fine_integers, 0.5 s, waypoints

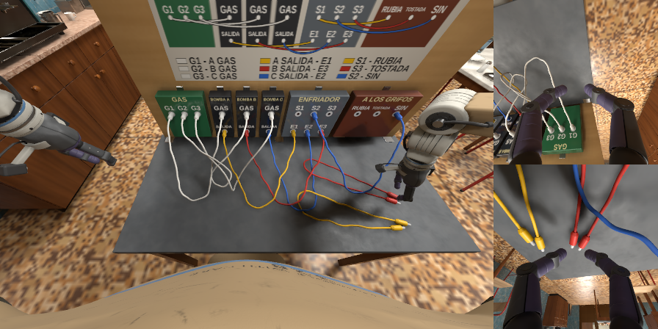R 342 -513 67, -11 -33 -94, 95 -31 0, 28, tips 0 -23 146, 0 22 147. L 340 362 241, 21 -4 -98, 17 99 0, 27, tips 0 22 146, 0 -22 146. Base. Head 0 54. Camera 92 0 568, 58 0 -81, 0 -100 0
34189,-51318,6664,23493,17140,-4216,2798,0,-2267,14555,0,2191,14695,33966,36228,24083,2502,29191,-317,2676,0,2182,14593,0,-2154,14627,0,0,0,-13,9433

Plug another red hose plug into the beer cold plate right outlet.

34160,-51436,5908,23499,17150,-4153,2751,0,-2341,14546,0,2183,14700,33973,36198,24102,2503,29194,-317,2699,0,2202,14599,0,-2176,14646,4,-6,2,-24,9422
